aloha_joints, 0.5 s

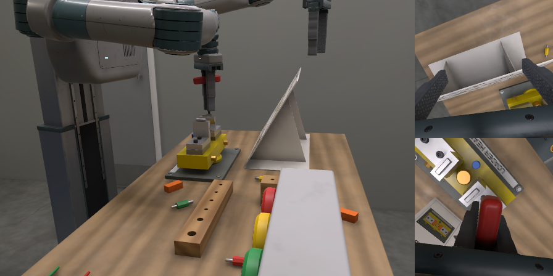R joints 82 4 -88 117 -96 95 63, 402 87 175, 0 -1 -100, -76 65 0, 17. L joints 103 31 -92 76 99 -97 46, 706 219 339, 0 0 -100, 0 -100 0, 128. Torso joints 772. Base. Camera 915 -899 387, -45 85 -27, 89 46 -4
[1.795, 0.543, -1.598, 1.330, 1.735, -1.702, 0.796, 1.00, 1.437, 0.065, -1.535, 2.040, -1.681, 1.662, 1.101, 0.13, 0.772, 0.000, 0.000, 0.000]

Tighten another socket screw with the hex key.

[1.795, 0.544, -1.598, 1.331, 1.735, -1.702, 0.796, 1.00, 1.425, 0.062, -1.526, 2.037, -1.685, 1.674, 1.351, 0.00, 0.772, 0.000, 0.000, 0.000]
